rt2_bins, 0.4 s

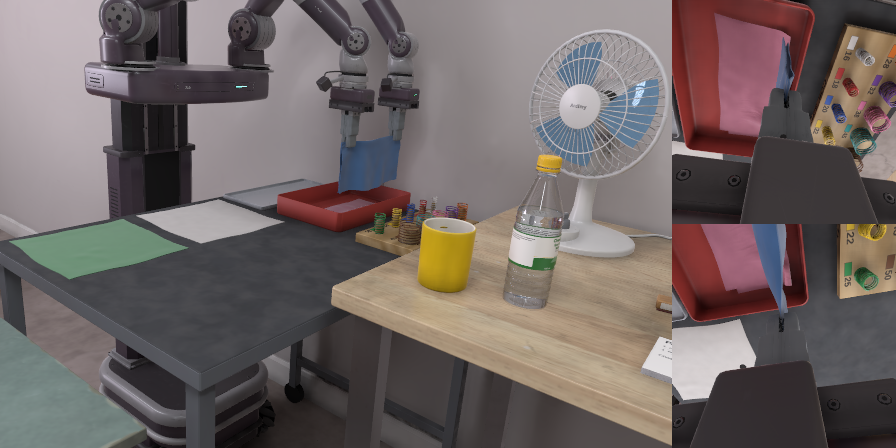R 489 104 207, 0 0 -100, 100 1 0, 2. L 490 303 207, 1 0 -100, 100 0 1, 2. Base. Camera 1293 -967 421, -58 76 -30, 78 62 7

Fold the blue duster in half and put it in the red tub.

0 128 126 128 128 128 128 255 128 126 128 128 128 128 255 128 128 128
